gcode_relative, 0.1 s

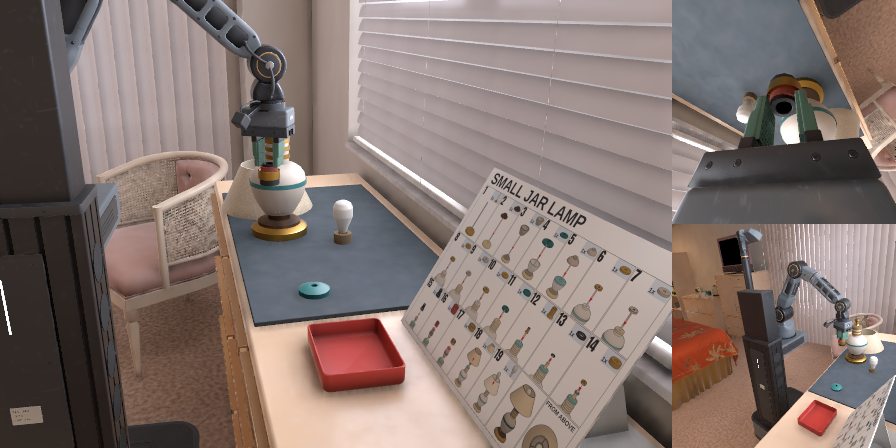R 95 -419 220, 0 1 -100, 38 92 1, 27. Base. Camera -1107 -350 498, 93 -16 -33, -17 -99 0

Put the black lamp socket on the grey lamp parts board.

G91 G1 X-1.1 Y0.6 Z-21.4 A0.0 B0.0 C-11.7 S18.5
